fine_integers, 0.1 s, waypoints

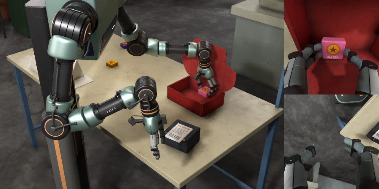R 342 -264 221, 17 0 -99, 0 100 0, 60, tips 0 -39 145, 12 38 146, -12 38 146. L 509 392 80, 11 13 -98, -76 65 0, 50, tips 0 38 145, 12 -30 146, -12 -30 146. Base. Camera 461 -1245 1048, -15 84 -52, 99 16 -3
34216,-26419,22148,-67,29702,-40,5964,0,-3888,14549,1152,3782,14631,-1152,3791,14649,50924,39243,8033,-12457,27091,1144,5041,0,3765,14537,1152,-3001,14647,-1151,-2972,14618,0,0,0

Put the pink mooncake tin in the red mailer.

34172,-26398,22167,-7,29653,79,6015,0,-3846,14539,1152,3780,14613,-1151,3837,14606,50800,39272,5226,-12242,27140,1130,3577,0,1995,14228,1151,-1646,14347,-1151,-1607,14318,-10,-49,-7
